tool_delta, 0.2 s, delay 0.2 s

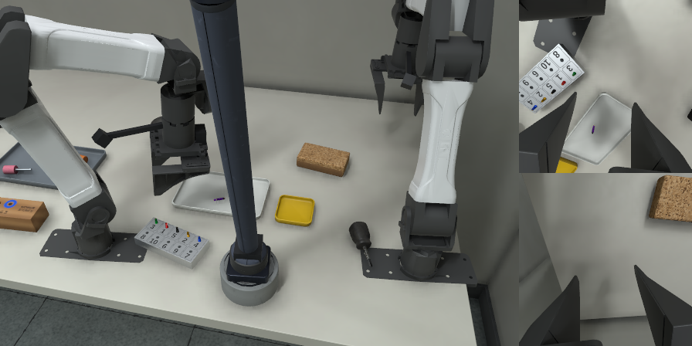R 307 525 840, -1 100 0, -100 -1 9, 75. L -202 554 646, -11 99 4, -22 -6 97, 75. Camera 647, 0 64 76, 100 0 0

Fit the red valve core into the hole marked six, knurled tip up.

L495452506497500531500
